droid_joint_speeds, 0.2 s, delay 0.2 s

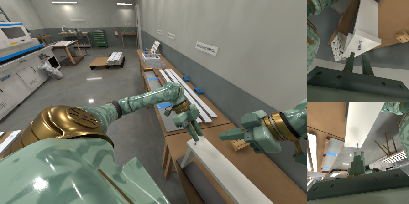R joints 80 21 -70 100 124 -90 -2, 400 50 378, -14 56 -82, -97 -25 0, 0. L joints 37 46 -32 120 119 -92 -11, 384 120 318, 1 -73 -68, 100 0 2, 22. Torso joints 463. Base. Head 48 39. Camera 88 64 692, 52 58 -63, 74 -67 0

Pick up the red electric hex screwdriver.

[0.00, 0.00, 0.00, 0.00, 0.00, 0.00, 0.00, 1.00, 0.08, 0.01, -0.04, -0.02, 0.08, -0.06, 0.04, 0.80, 0.000, 0.000, 0.000, 0.00, 0.00, 0.00]
